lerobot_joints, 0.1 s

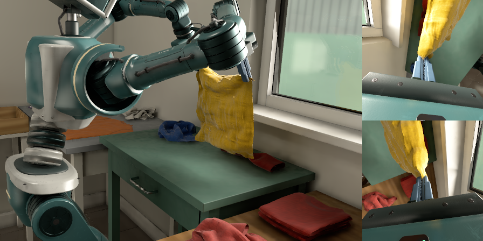R joints 131 62 -103 113 -85 86 -39, 464 -272 1154, 47 1 -88, 88 0 47, 2. L joints 131 10 -101 93 102 -81 -8, 464 -26 1157, 47 1 -88, -88 -1 -47, 2. Torso joints 378. Base. Camera -340 -1106 1291, 55 80 -24, 83 -56 4
{"right_j1.pos": 130.9, "right_j2.pos": 61.7, "right_j3.pos": -102.8, "right_j4.pos": 113.2, "right_j5.pos": -84.6, "right_j6.pos": 86.1, "right_j7.pos": -39.4, "right_grip.pos": 2, "left_j1.pos": 130.7, "left_j2.pos": 9.6, "left_j3.pos": -101.4, "left_j4.pos": 93.2, "left_j5.pos": 101.9, "left_j6.pos": -80.9, "left_j7.pos": -8.0, "left_grip.pos": 2, "t1.pos": 377.9, "forward.pos": 0.0, "left.pos": 0.0, "turn_left.pos": 0.0}

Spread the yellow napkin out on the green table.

{"right_j1.pos": 130.1, "right_j2.pos": 60.1, "right_j3.pos": -105.7, "right_j4.pos": 110.1, "right_j5.pos": -87.4, "right_j6.pos": 82.0, "right_j7.pos": -41.2, "right_grip.pos": 0, "left_j1.pos": 129.2, "left_j2.pos": 8.9, "left_j3.pos": -103.6, "left_j4.pos": 89.9, "left_j5.pos": 99.6, "left_j6.pos": -78.5, "left_j7.pos": -10.2, "left_grip.pos": 1, "t1.pos": 377.3, "forward.pos": 0.0, "left.pos": 0.0, "turn_left.pos": 0.0}
